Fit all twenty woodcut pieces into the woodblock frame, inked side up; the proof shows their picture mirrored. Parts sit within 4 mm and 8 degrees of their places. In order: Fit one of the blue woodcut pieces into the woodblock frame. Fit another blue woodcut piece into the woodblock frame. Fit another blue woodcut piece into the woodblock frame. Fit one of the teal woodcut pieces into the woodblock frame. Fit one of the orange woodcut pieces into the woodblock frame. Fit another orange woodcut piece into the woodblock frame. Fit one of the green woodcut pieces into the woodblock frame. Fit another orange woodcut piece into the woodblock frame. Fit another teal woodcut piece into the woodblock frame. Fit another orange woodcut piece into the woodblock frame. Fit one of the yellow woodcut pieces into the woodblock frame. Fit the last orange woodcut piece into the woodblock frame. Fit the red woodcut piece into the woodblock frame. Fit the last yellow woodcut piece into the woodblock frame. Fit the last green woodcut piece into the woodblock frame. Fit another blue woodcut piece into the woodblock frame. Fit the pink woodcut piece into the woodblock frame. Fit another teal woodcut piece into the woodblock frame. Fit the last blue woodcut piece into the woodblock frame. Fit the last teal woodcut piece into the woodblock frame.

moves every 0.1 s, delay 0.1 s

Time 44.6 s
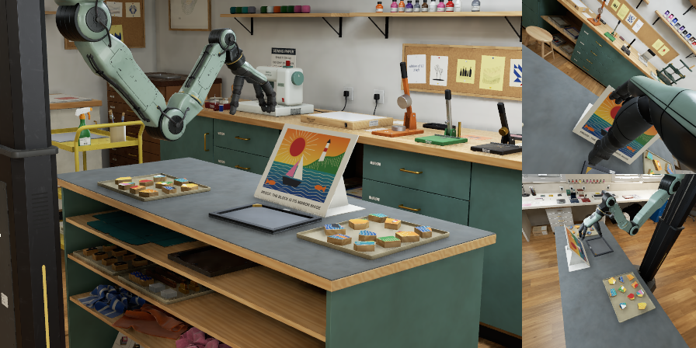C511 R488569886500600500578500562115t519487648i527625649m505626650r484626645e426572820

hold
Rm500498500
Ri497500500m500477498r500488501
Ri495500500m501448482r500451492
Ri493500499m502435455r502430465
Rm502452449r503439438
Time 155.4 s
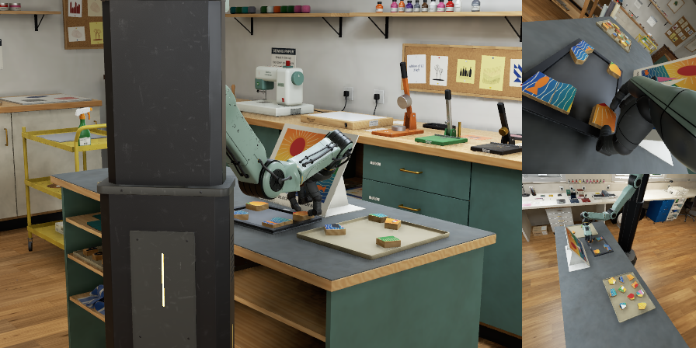C511 R532641812501600503441499580024t522526630i523584631m508554576r487552568e499594723

R501502499
hold
hold
Rt501505498i501492497
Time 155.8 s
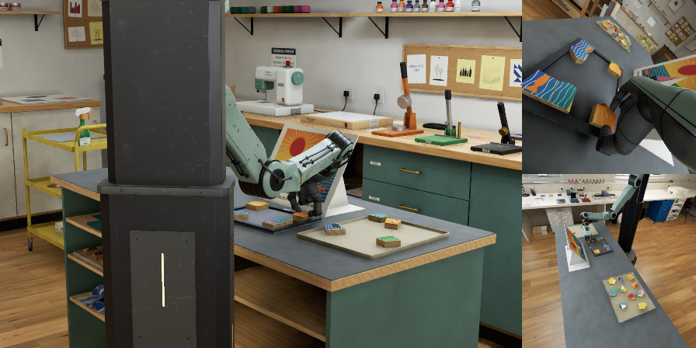C511 R532641812502600503441499580024t522526630i523585631m508554576r487552568e500594723

Rt500502499i500497499
Rt500499500i500501500
hold
Rt500498500i500501500
Rt500498500i500501500
Rt500497500i500503500
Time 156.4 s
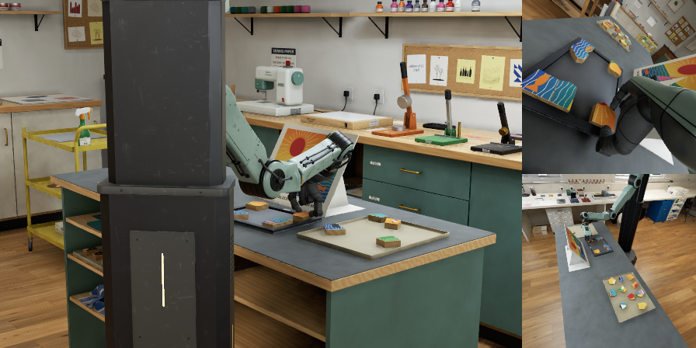C511 R532641812502600503441499580026t522524629i523586631m508554576r487552568e500594723

Ri500504500
Ri499504500m500499502r500499502
Ri499502500m500499507r500498506
Rr500497508
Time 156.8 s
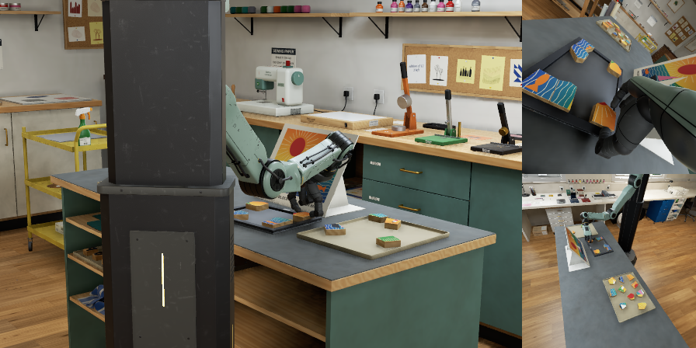C511 R532641812502600503441499580031t522522630i522590631m508553577r487551569e500594723

R499496500t500501499m500500507r500498508
R500492500m500500507r500499506
R500490500
R500490500m500500504
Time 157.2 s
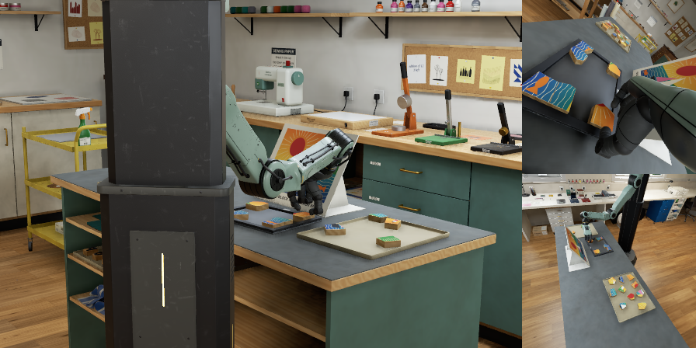C511 R532639812502600503441499580030t522523629i522590631m508552587r487549578e500594723

R500493500
hold
hold
R494501499t500501500i500498499
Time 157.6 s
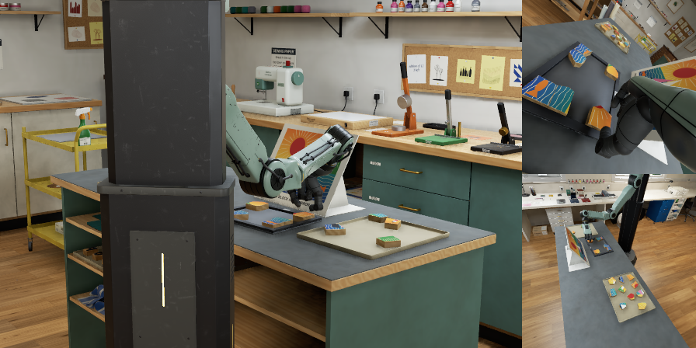C511 R532637812502600503441499580029t522523629i522590631m508552589r487549579e500594723

R485501497t500504500i500495500
R472501493499501500500t500504500
R462500491t500504500i500495500
R457502490499501501500t500504500i501495500
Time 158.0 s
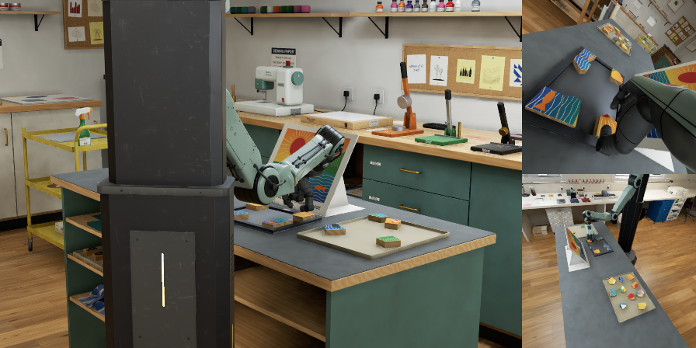C511 R524637810502600502441499581024t522526629i522586631m508552589r487549579e495597721

R459503490498502502500i501495500
R469503492t500503500i500495500
R482503495t500503500i500495500
R492502498i500495500
